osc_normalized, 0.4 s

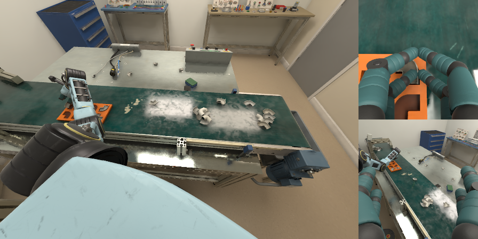R 367 -213 533, 17 97 -16, 98 -16 9, 112, tips 19 -66 131, 19 66 131, -19 66 131, -19 -66 131. L 226 839 61, -29 65 -70, 91 41 0, 0, tips 19 6 130, 19 -7 130, -19 -8 131, -19 6 131. Base. Head 30 55. Camera 115 37 559, 50 29 -82, 50 -87 0

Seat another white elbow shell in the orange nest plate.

[0.000, 0.000, 0.000, 0.000, 0.000, 0.000, -1.00, 0.000, 0.000, 0.000, 0.000, 0.000, 0.000, 0.000, 0.000, 0.000, 0.000, 0.000, 0.000, 0.002, 0.003, -0.076, 0.000, 0.000, 0.000, 1.00, 0.000, 0.000, 0.000, 0.000, 0.000, 0.000, 0.000, 0.000, 0.000, 0.000, 0.000, 0.000, 0.000, 0.000, 0.000, 0.000, 0.000]
